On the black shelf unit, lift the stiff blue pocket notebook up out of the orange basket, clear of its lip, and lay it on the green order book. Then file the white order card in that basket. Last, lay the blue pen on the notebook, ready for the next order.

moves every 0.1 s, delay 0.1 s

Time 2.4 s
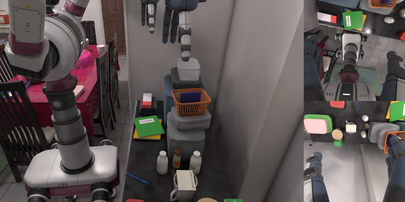C531 R518538385500600500489500599126t500425645i523574647m500574647r477574647e441495371 L498545479500600500511500401126t500576645i523426647m500426647r477426647e436488530

hold
Ri500503499r500503499
Ri500511495r500511495
Ri500517491r500517491
Ri500521487r500521487
Ri500517489r500517489
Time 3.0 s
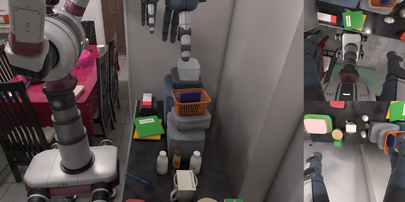C531 R518538385500600500489500599126t500425645i523585641m500574647r477585641e441495371 L498545479500600500511500401126t500576645i523426647m500426647r477426647e436488530

Ri500512492r500512492
Ri500507494r500507494
Ri500504496r500504496
Rt500501500m500499500
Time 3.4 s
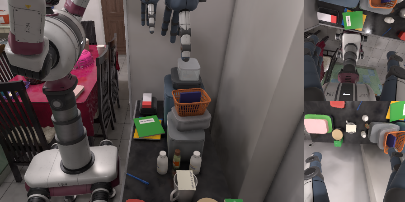C531 R518538385500600500489500599126t500424645i523601631m500574647r477601631e441495371 L498545479500600500511500401126t500576645i523426647m500426647r477426647e436488530

R501502503500498500500t500509500m500491500
R502505507500496500500t500512500m500488500 L500500502
R505511514500491500500t500511500m500489500 L500499504
R509517521500485500500t500504500m500499500 L499498506
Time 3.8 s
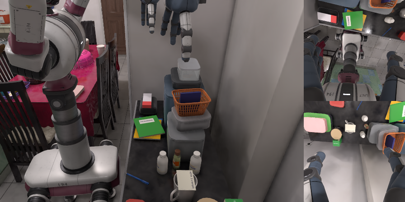C531 R518540387500600500485500599113t500433646i523602629m500564647r477602629e441495371 L498545480500600500511500401126t500576645i523426647m500426647r477426647e436488530

R511521526500481500500t500508502i500499501m500486502r500499501 L499498509
R512523528500480500500t500499499i500500501m500498499r500500501 L499498511
R511523529500480500500t500501499m500498499 L499498513
R511524530501479500500t500501499 L498497515
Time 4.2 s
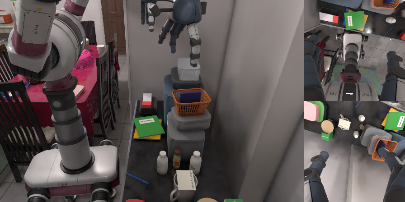C531 R523549398500600499459500591100t500438646i523603629m500556648r477603629e446497374 L497544484500600500511500401126t500576645i523426647m500426647r477426647e435487533

R511525530501479500500t500511501i500497503m500483501r500497503 L498496517
R512525529500479500500t500502500i500500499m500501500r500500499 L498496518
R512525529500479499500i500500499r500500499 L499496518
R512525530501479499500 L498496519e496499515
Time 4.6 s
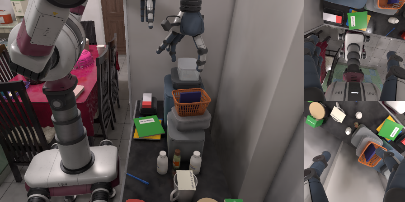C531 R528559410499600499433500574092t500442646i523601631m500552648r477601631e454500378 L497543491500600500511500401126t500576645i523426647m500426647r477426647e433486537

R511525529501479500500i500504496r500504496 L498495520e496499516
R511525529500479500500i500504496r500504496 L498496520e495499515
R511526529500479500500i500504496r500504496 L498496519e494499513
R511526528501479500500i500504496r500504496 L498496519e494500513
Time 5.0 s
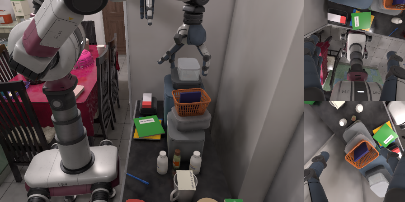C531 R532570423500600499413500550101t500440645i523599632m500559647r477599632e462505384 L496541499500600500511500401126t500576645i523426647m500426647r477426647e431486544

R511526528501479499500i500504496r500504496 L498496518
R511526528500479499500i500504496r500504496 L498496517
R511526527500479500500 L498497515
R511525527501480500500 L499497513
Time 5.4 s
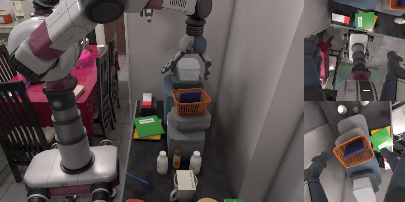C531 R537581435500600499402500521101t500440645i523599633m500559647r477599633e470511391 L495539506500600500511500401126t500576645i523426647m500426647r477426647e428485549

R511526526501480499500 L499498511
R510525526500480499500i500504496r500504496 L499498509
R508521521500484500500 L499498507
R506514514500489500500 L500499504
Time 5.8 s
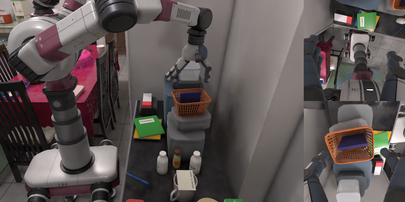C531 R541592447500600499401499490101t500440645i523598633m500559647r477598633e478520401 L494538511500600500511500401126t500576645i523426647m500426647r477426647e426485552

R503507507501494499500 L500500501
R501503503i500504496r500504496 L500500500
R500500501500500500500
hold
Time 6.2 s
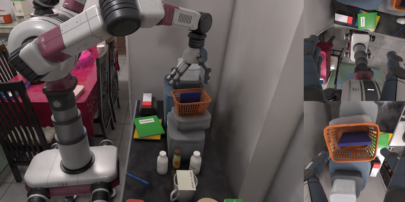C531 R542594449500600500401500484101t500440645i523598633m500559647r477598633e479522402 L494538512500600500511500401126t500576645i523426647m500426647r477426647e426485552

R500500500
hold
R500504499t500504500i500503497m500495500r500503497
R500509500t500500499i500505496m500501500r500505496
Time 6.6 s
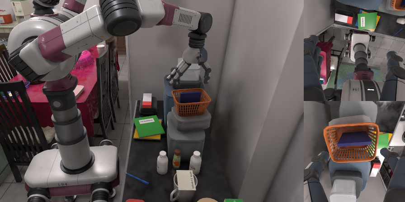C531 R542594449500600500401500485101t500440645i523598633m500559647r477598633e479522402 L494538512500600500511500401126t500576645i523426647m500426647r477426647e426485552

R499517500t500503500i500504497m500495500r500504497
R499522500500501500500t500499500i500506494m500501500r500506494 L500500500
R500523500i500503497r500503497
R500521500
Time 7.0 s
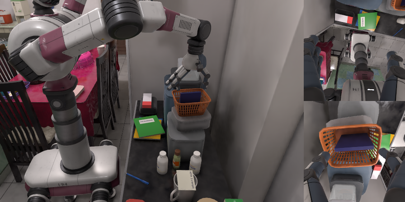C531 R542602449500600500401500485097t500441645i523601630m500556647r477601630e480524402 L494538512500600500511500401126t500576645i523426647m500426647r477426647e426485552

R499517500
R499514499
R500509499
R500505500
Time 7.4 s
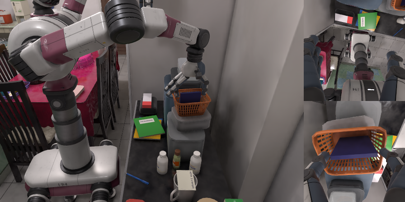C531 R542609449500600500401500486099t500441645i523602629m500557647r477602629e482528402 L494538512500600500511500401126t500576645i523426647m500426647r477426647e426485552

R500502500
hold
Rt500505500m500496500
hold
Rm500496500
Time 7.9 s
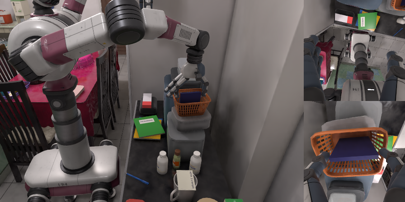C531 R542609449500600500401500486096t500442645i523602629m500556647r477602629e482528402 L494538512500600500511500401126t500576645i523426647m500426647r477426647e426485552

Rt500503500m500496500
Rm500496500
Rt500502500m500496500
Rt500503500m500496500
Rt500501500m500498500
Rt500502500i500496503m500495500r500496503
Ri500495505r500495505
Rt500504500i500494505m500494500r500494505
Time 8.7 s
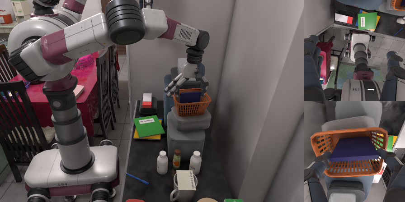C531 R542609449500600500401500486088t500445645i523602630m500551647r477602630e482528402 L494538512500600500511500401126t500576645i523426647m500426647r477426647e426485552

Ri500494504r500494504
Ri500495504m500494500r500495504
Ri500495503r500495503
R500498500t500507500i500495503m500488500r500495503
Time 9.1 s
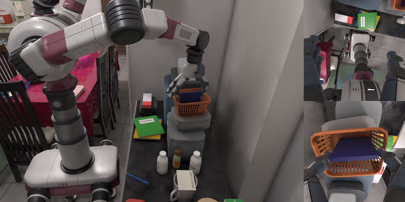C531 R542609449500600500401500486087t500446645i523595635m500550647r477595635e482528402 L494538512500600500511500401126t500576645i523426647m500426647r477426647e426485552

R500495500t500510500i500493504m500485500r500493504
R500486500i500493504r500493504
R500476500t500510500m500484499
R500465500i500495503r500495503
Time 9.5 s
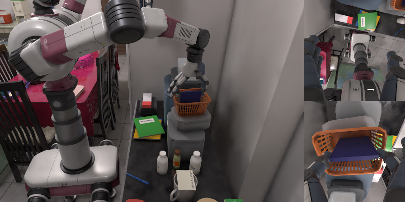C531 R542607449500600500401500485085t500447645i523588639m500550647r477588639e482527402 L494538512500600500511500401126t500576645i523426647m500426647r477426647e426485552

R500457501i500495503r500495503
R495456502500498499500i500495503m500485500r500495503e488477501
R486462503499494498500i500495503r500495503
R475473505497489497500
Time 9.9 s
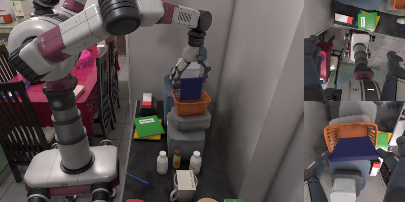C531 R541589449501600500401501483085t500447645i523581643m500549646r477581643e476517401 L494538512500600500511500401126t500576645i523426647m500426647r477426647e426485552

R465483508496485495500
R458492511496482494500
R455496513496481494500
R456500515495481494500
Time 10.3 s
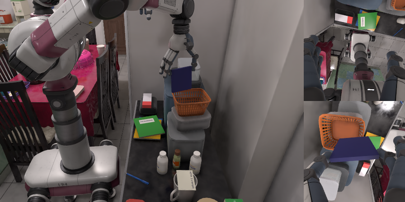C531 R528582452508600496407507465085t500447645i523579645m500550647r477579645e470508397 L494538512500600500511500401126t500576645i523426647m500426647r477426647e426485552

R458505518495481494500
R460511520496481494500
R462517520496481494500
R467523520496481494500
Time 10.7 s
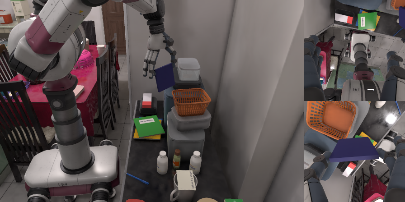C531 R510584459520598493421512440085t500447645i523579645m500550647r477579645e463501397 L494538512500600500511500401126t500576645i523426647m500426647r477426647e426485552

R471528520495481494500
R477533519495481494500
R482538518496481494500
R486541516496481494500
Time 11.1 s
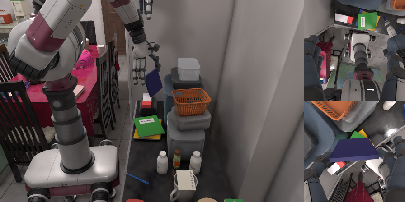C531 R498596467531595494442514420085t500447645i523579645m500550647r477579645e462498406 L494538512500600500511500401126t500576645i523426647m500426647r477426647e426485552

R489542514496480494500
R493543513496480494500
R496544512496481493500
R498544510496481493500
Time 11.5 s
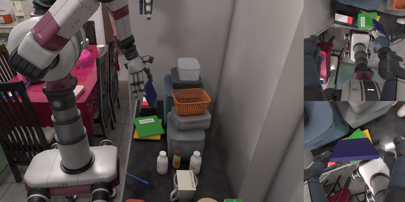C531 R494614474541591498469512406085t500447645i523579645m500550647r477579645e466503420 L494538512500600500511500401126t500576645i523426647m500426647r477426647e426485552

R500543508496481494500
R502543507496481494500
R503544507496481493500
R504544506496482493500
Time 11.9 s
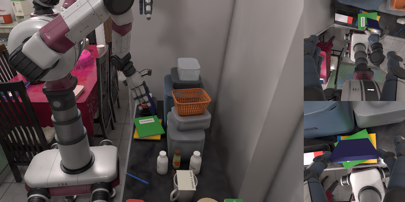C531 R494635478550587506501507400085t500447645i523579645m500550647r477579645e474518436 L494538512500600500511500401126t500576645i523426647m500426647r477426647e426485552

R505542505496482493500
R504534504497485494500
R503523502498490496500
R502512501499495498500
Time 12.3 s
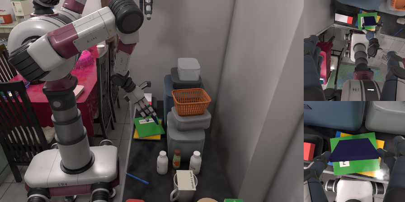C531 R495649481554583514523501403085t500447645i523579645m500550647r477579645e479530440 L494538512500600500511500401126t500576645i523426647m500426647r477426647e426485552

R501504500
hold
hold
hold
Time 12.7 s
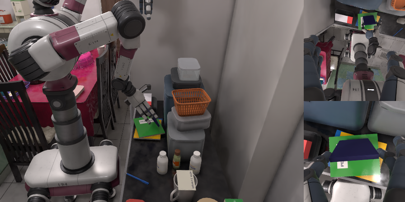C531 R496653481555582515527500404085t500447645i523579645m500550647r477579645e480533441 L494538512500600500511500401126t500576645i523426647m500426647r477426647e426485552

hold
R501502501
R502505501
R502510502500500501500
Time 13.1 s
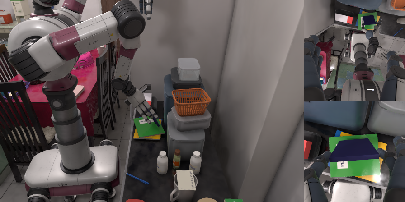C531 R496653481555582515527500404085t500447645i523579645m500550647r477579645e480533441 L494538512500600500511500401126t500576645i523426647m500426647r477426647e426485552

R501514502499500503500
R496515500498500508500
R491514497497500512500
R488514496496500515500e501501498
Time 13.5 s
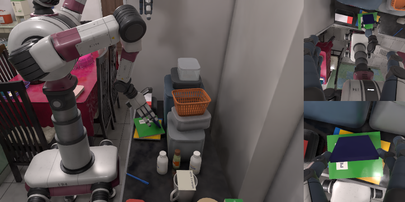C531 R496658481550585514527500404085t500447645i523579645m500550647r477579645e480537442 L494538512500600500511500401126t500576645i523426647m500426647r477426647e426485552

R487515497495500516500e503503495
R488517497496500516500e504507495
R490518498496500516500e504510497
R493517498496500515500e505512495
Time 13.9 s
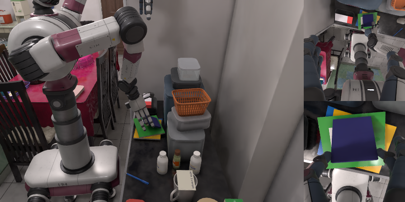C531 R490665480531595508527500404085t500447645i523579645m500550647r477579645e481538441 L494538512500600500511500401126t500576645i523426647m500426647r477426647e426485552

R495515499497500513500e506516493
R497513499497500511500e505514494
R498510500498500508500e503511498
R498507500499500505500
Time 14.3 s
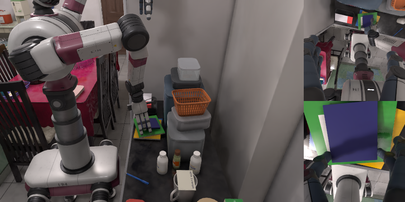C531 R488671479512599503527500404085t500447645i523579645m500550647r477579645e483544439 L494538512500600500511500401126t500576645i523426647m500426647r477426647e426485552

R499504500499500503500t500508501i500499500m500488500r500499500
Rt500503500m500496500
R500500500500500501500t500499500i500501500m500501500r500501500
Rt500498500i500501500m500502500r500501500
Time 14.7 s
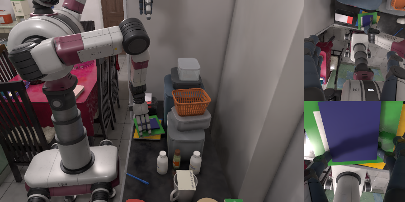C531 R487673479507600502527500404086t500446645i523578645m500550647r477578645e484547438 L494538512500600500511500401126t500576645i523426647m500426647r477426647e426485552

Rt500496500m500503500
Rt500495501m500504500
Rt500492501i500511494m500509500r500511494
Ri500514492r500514492
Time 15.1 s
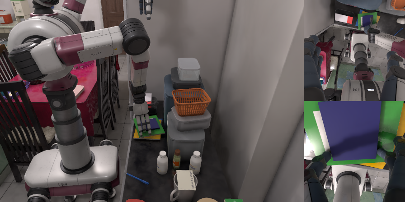C531 R487673479507600502527500404092t500443645i523579645m500553647r477579645e484547438 L494538512500600500511500401126t500576645i523426647m500426647r477426647e426485552

Rt500497500i500514492r500514492
Ri500512492r500512492
Ri500509493r500509493
Rt500499500
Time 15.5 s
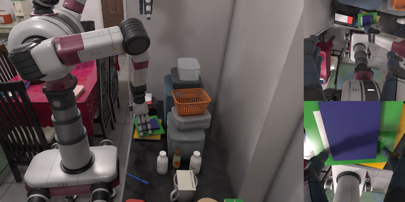C531 R487673479507600502527500404105t500438645i523595636m500561647r477595636e484547438 L494538512500600500511500401126t500576645i523426647m500426647r477426647e426485552

Ri500504497r500504497
Ri500504496r500504496
hold
Ri500503497r500503497
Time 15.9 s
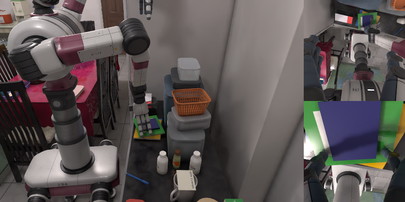C531 R487673479507600502527500404106t500437646i523600632m500561647r477600632e484547438 L494538512500600500511500401126t500576645i523426647m500426647r477426647e426485552

R500498500
R500495499
R500487497500499500500
R500476494500498499500
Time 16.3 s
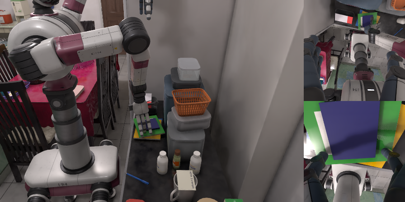C531 R487672479507600502527500404106t500437646i523602629m500561647r477602629e484546437 L494538512500600500511500401126t500576645i523426647m500426647r477426647e426485552

R500467487498496497500t500508499m500492500
R499463478497493496500t500512499m500488500
R500464470496491494500m500488500
R501468465495490493500t500507500m500488500
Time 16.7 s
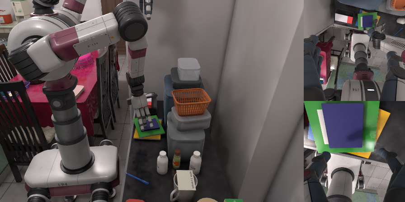C531 R487658472512599500534496406090t500445645i523602629m500553647r477602629e482533433 L494538512500600500511500401126t500576645i523426647m500426647r477426647e426485552

R501473461494489493500t500505500m500488500
R502476458493488494500t500505500m500488500
R503478456493488494500t500507500m500488500
R504481454493488493500t500509500m500488500
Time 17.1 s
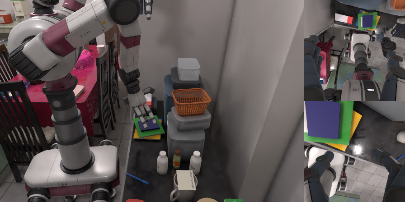C531 R488646455522597495548484414071t500450645i523602629m500539647r477602629e477519426 L494538512500600500511500401126t500576645i523426647m500426647r477426647e426485552

R505484453492489493500t500509500m500488500
R507487452492489493500t500509500m500488500
R509489452492489494500t500511500m500488500
R511492452492489494500t500512500m500495500
